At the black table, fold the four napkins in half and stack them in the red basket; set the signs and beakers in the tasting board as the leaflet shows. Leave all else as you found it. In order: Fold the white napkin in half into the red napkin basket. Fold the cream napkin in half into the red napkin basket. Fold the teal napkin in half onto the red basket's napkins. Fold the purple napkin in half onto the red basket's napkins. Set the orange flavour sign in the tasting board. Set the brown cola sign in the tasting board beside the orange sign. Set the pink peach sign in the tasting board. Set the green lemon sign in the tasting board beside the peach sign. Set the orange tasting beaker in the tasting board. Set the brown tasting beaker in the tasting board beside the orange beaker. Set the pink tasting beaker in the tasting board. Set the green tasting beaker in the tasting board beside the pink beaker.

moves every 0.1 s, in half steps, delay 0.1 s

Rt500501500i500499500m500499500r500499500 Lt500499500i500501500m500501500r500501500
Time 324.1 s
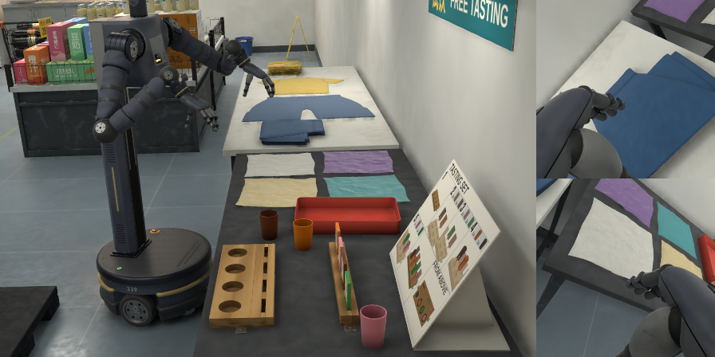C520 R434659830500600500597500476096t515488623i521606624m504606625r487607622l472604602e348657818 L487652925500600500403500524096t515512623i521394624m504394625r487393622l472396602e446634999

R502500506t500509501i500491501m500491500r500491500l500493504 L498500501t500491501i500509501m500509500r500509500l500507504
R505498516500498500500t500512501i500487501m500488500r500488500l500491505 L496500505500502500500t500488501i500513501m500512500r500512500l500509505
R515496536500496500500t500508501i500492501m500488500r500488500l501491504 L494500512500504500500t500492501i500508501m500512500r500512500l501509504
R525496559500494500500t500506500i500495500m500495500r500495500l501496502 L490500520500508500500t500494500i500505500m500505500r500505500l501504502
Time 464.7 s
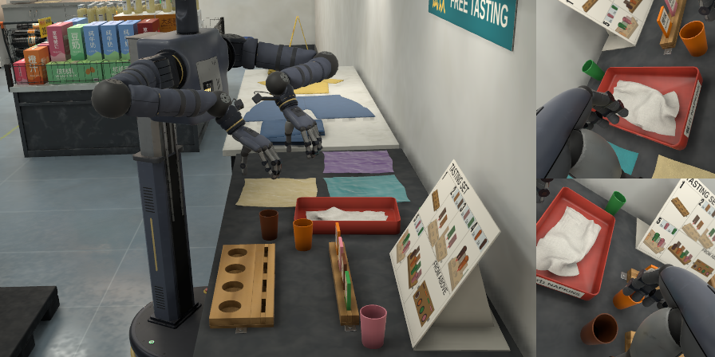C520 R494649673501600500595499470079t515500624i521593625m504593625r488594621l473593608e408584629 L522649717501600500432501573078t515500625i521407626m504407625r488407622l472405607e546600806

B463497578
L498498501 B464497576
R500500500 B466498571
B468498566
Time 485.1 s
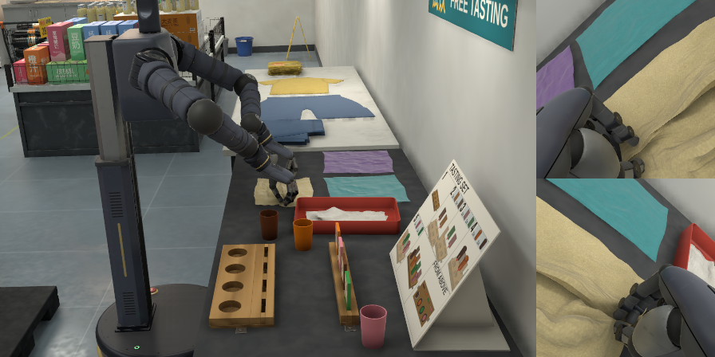C520 R508692723502600504600498501002t516541622i521555625m504559624r487553622l472555610e459604655 L509692771501600497400501510017t515477624i521452625m504438625r488449622l472447609e477627855

Ri499489496m500497499r500498500l500498500 L500506500t501484496i499506497m500507498r500503500l500503500
Rt502511496 Lt501484496i499507497r500503500
Li500509496m500503500
Lt501487496m500502500
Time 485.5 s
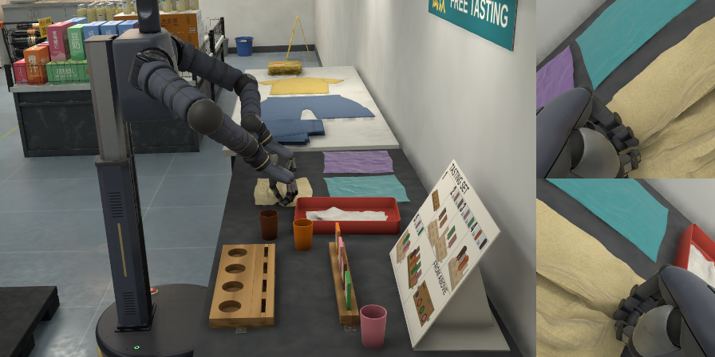C520 R508692723502600504600498501000t515541622i521555626m504557624r487552622l472554610e459604655 L510692771501600496400502510002t515467623i520452625m504447623r488452622l472450609e477627855

L500506503t501487496m500502500
R500506500 Lt500486496m500502500
Lm500502500
hold
Lt500487496m500502500
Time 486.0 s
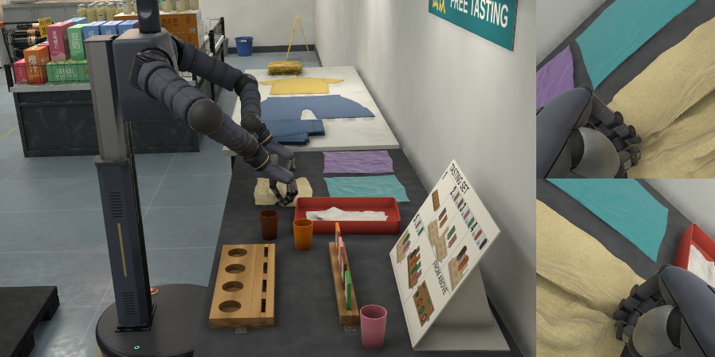C520 R508692723502600504600498501000t515542622i521555626m504557624r487551622l472553610e459604655 L510692771501600496400501510000t516464623i523451625m504450624r488453622l472451609e477627855

hold
Lt500487496
hold
R500502500500498500500 L500504503500498500500
R500498500498496501500 L500500503
R500492500 L498494501m500502499
R498484501500498500500 L500486500500502500500
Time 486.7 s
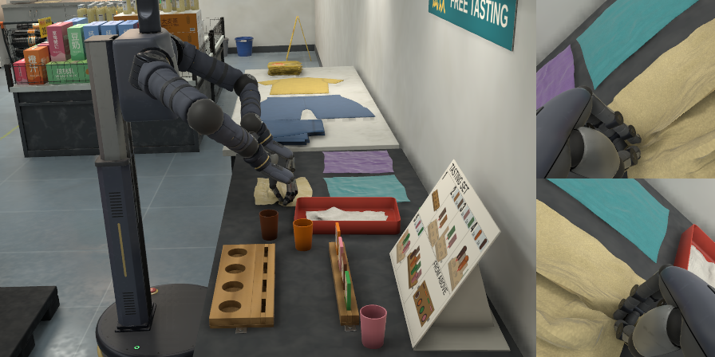C520 R508692723501600504600498502000t515542622i521555626m504557624r487551622l472553610e459604654 L509692771501600496400501509000t516464623i523451625m504451624r488453622l472451609e477627855

R501476502502498499500 L500478500t501487496
R503472500500496500500 L500472500500504500500
R500470500 L500470500
R500468500500498500500 L502468499500502500500
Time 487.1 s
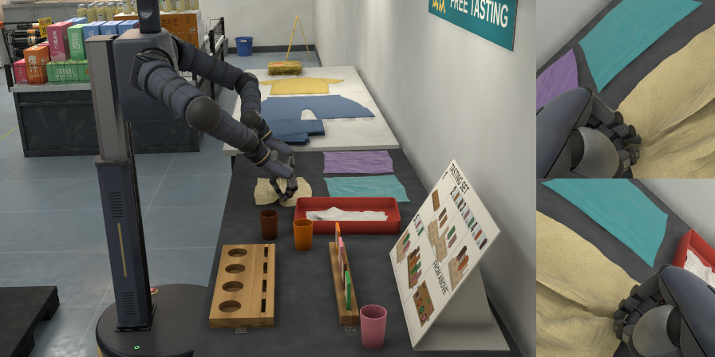C520 R508688723501600504600499504000t515542622i521554626m504556623r487551622l472553610e458602653 L509688771501600496401501510000t515463623i523451625m504451624r488453622l472451609e478626856

R500468500500498500500 L500468500500504500500
R500468500500496500500 L500468500e511478504
R500468500 L500468500500502500500
R500468500500498500500e496480495 L500468500503502500500
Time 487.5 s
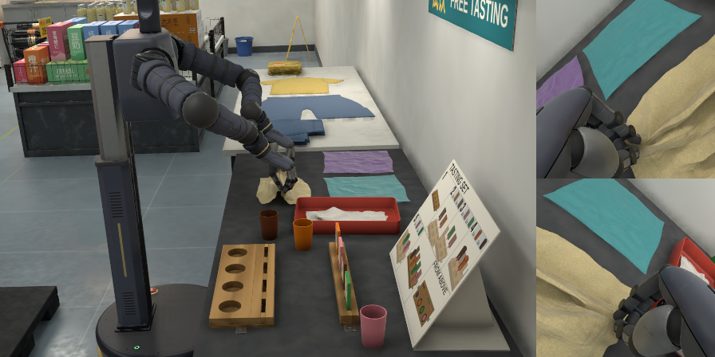C520 R508681723501600503600499506000t515542622i521554626m504556623r487551622l472553610e456599651 L510681771501600496401501513000t515463623i523451625m504451624r488453622l472451609e480622857

R500468500 L500468500
R498468501498498501500 L499468498500502500500
R498468501 L500468500500502500500
R501468502500498500500 L500468500501502502500
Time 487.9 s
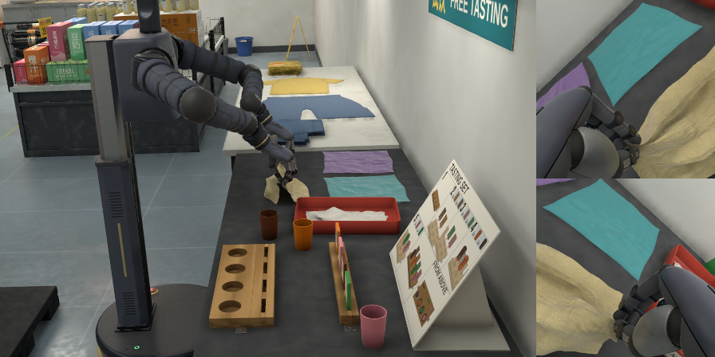C520 R508674723501600503600499508000t515542622i521554626m504556623r487551622l472553610e455595650 L509674771501600497401501514000t515463623i523451625m504451624r488453622l472451609e481619857

R500468500498498501500 L500468500501502502500
R502468499498498501500 L500468500
R500468500 L500468500502502499500
R500468503497498500500 L500468500503502500500
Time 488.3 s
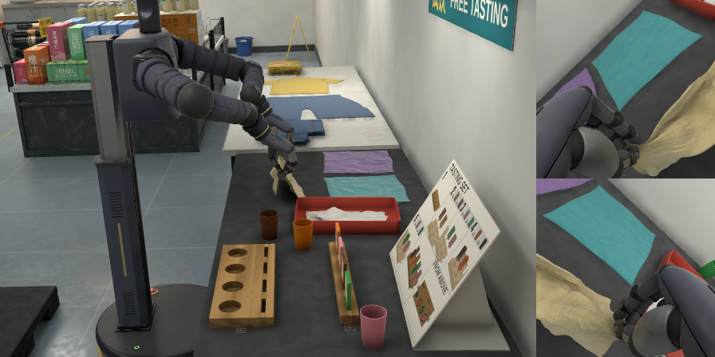C520 R508667723500600502600500509000t515542622i521554626m504556623r487551622l472553610e454592649 L510667771500600498401501515000t515463623i523451625m504451624r488453622l472451609e482615857

R500468500 L500468500e509478498
R500468500498498501500 L500468500e509476498
R500472500 L500472500501502502500
R500474500 L499474498
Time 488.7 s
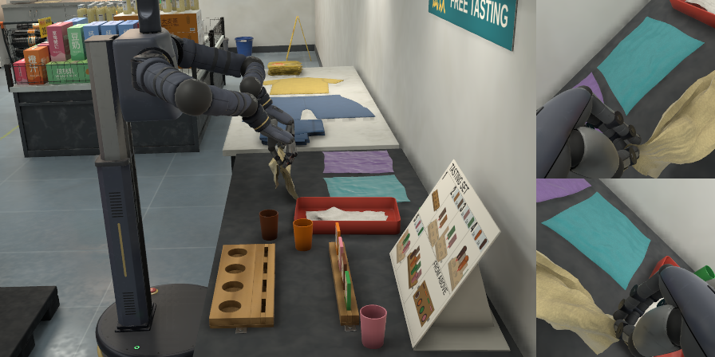C520 R508660723500600501599500510000t515542622i521554626m504556623r487551622l472553610e453589648 L510660771500600499401500516000t515463623i523451625m504451624r488453622l472451609e484611857

R500480500498500501500 L500480500
R501484502 L500486500502500499500
R500490503e503492500 L501490502
Re503492500 L500494500
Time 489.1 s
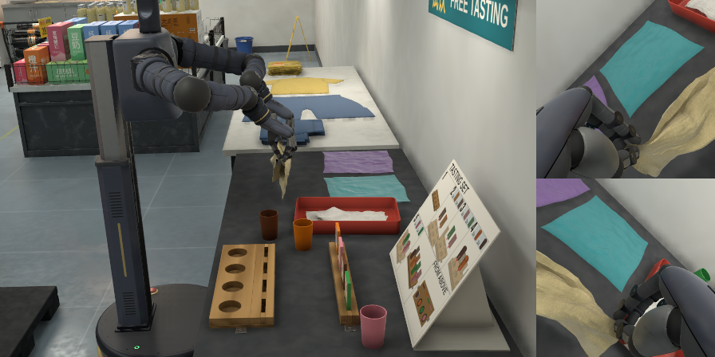C520 R508656723499600500599501511000t515542622i521554626m504556623r487551622l472553610e452587648 L510656771500600500401500517000t515463623i523451625m504451624r488453622l472451609e485609857

R500498500
hold
hold
hold
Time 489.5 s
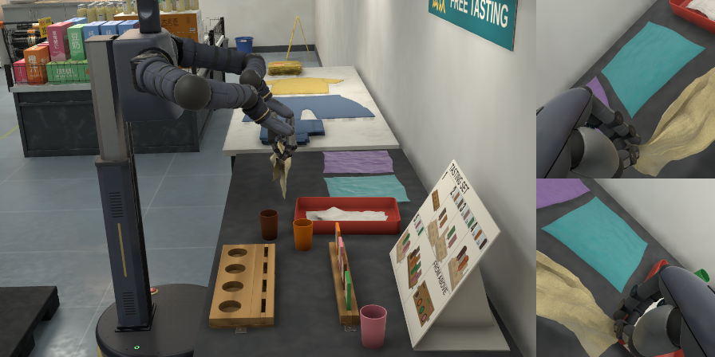C520 R508655724499600500599501511000t515542622i521554626m504556623r487551622l472553610e453586648 L510655771500600500401500517000t515463623i523451625m504451624r488453622l472451609e485608857

R500500500499500498500 L500500500
hold
hold
hold
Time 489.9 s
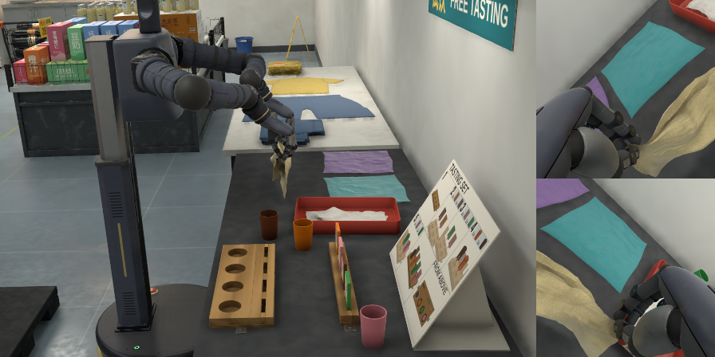C520 R508655723500600500599500511000t515542622i521554626m504556623r487551622l472553610e453586648 L510655771500600500401500517000t515463623i523451625m504451624r488453622l472451609e485608857

hold
hold
R500500503500502500500 L502500503500502500500
R499500506500504500500 L506498505500504500500
R501498512499506498500 L513496510500506500500
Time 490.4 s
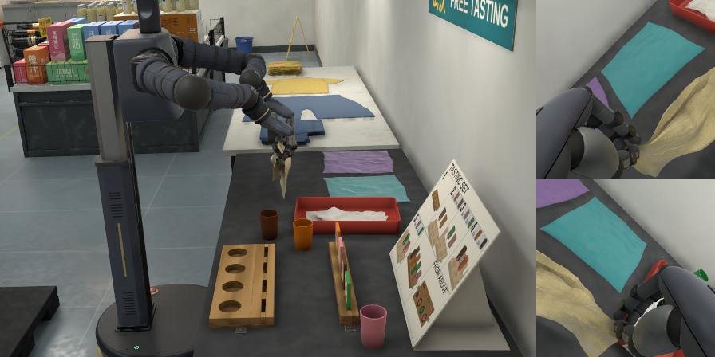C520 R508655724500600500599500510000t515542622i521554626m504556623r487551622l472553610e453586648 L510655771500600500402500518000t515463623i523451625m504451624r488453622l472451609e485608857

R502496516500510497500 L518496517500510500500
R501496524500514497500 L526498523500514500500
R502496529500516500500 L531496527499518498500
R503496533499518498500 L536494530499520498500
